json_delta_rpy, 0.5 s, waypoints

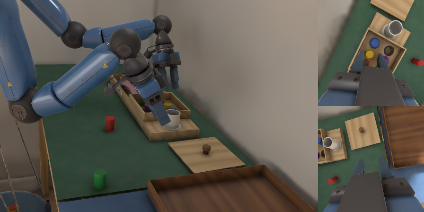R 490 -374 163, 50 1 -87, 1 -100 -1, 45. L 652 -42 114, 12 -39 -91, -95 -32 1, 40. Base. Camera 156 -1178 563, 35 85 -39, 94 -33 11

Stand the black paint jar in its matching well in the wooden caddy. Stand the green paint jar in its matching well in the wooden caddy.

{"right": {"position": {"x": 0.4, "y": 0.8, "z": 36.2}}, "left": {"position": {"x": -0.5, "y": -0.2, "z": 36.0}, "rotation": {"roll": 0.1, "pitch": 0.0, "yaw": 0.0}}, "base": {"forward": -0.1, "left": 0.1, "turn_left": 0.0}}
